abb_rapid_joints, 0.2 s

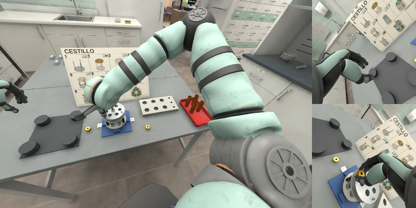R joints 121 51 -110 119 82 -72 125, 493 -79 115, -1 1 -100, 100 -2 -1, 15, tips 12 26 104, 20 54 105, 5 54 105. L joints 119 63 -104 98 103 -54 60, 588 136 202, 0 0 -100, -94 34 0, 28, tips 13 -19 105, 20 -59 106, 5 -60 106. Torso joints 221. Base. Camera 141 -52 496, 52 -47 -71, -60 -79 9
T_ROB_R: MoveAbsJ [120.5,51.1,-109.8,119.4,82.4,-71.7,125.5], vmax, fine, tool0;
T_ROB_R: g_MoveTo 15.5;
T_ROB_R: Set_thumb [11.9,25.7,104.4];
T_ROB_R: Set_index [19.7,54.0,105.1];
T_ROB_R: Set_middle [5.4,53.6,105.2];
T_ROB_L: MoveAbsJ [119.5,62.5,-103.9,97.9,103.4,-54.1,59.7], vmax, fine, tool0;
T_ROB_L: g_MoveTo 27.8;
T_ROB_L: Set_thumb [12.9,-19.0,104.6];
T_ROB_L: Set_index [19.7,-59.1,105.6];
T_ROB_L: Set_middle [5.3,-59.5,105.5];
Set_torso [221.5];
Set_base [0.0,0.0,0.0];

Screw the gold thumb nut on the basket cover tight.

T_ROB_R: MoveAbsJ [123.4,46.2,-111.6,117.1,89.9,-79.1,139.3], vmax, fine, tool0;
T_ROB_R: g_MoveTo 0.6;
T_ROB_R: Set_thumb [13.3,34.9,101.3];
T_ROB_R: Set_index [19.0,50.9,104.4];
T_ROB_R: Set_middle [5.2,47.9,103.4];
T_ROB_L: MoveAbsJ [119.5,62.5,-103.9,97.9,103.4,-54.1,59.8], vmax, fine, tool0;
T_ROB_L: Set_thumb [13.1,-18.5,104.6];
T_ROB_L: Set_index [19.7,-59.2,105.5];
T_ROB_L: Set_middle [5.3,-59.6,105.5];
